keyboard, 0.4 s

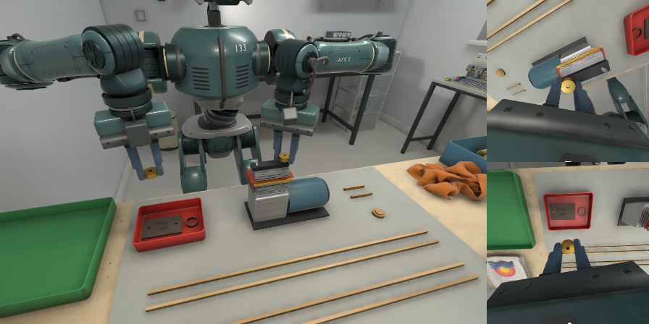R -176 262 357, 1 100 1, 91 -2 41, 23. L 96 289 451, 1 100 0, -91 0 42, 23. Base. Camera 1279, 0 56 83, 100 0 0

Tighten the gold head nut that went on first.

R> x10 L> e2 x9
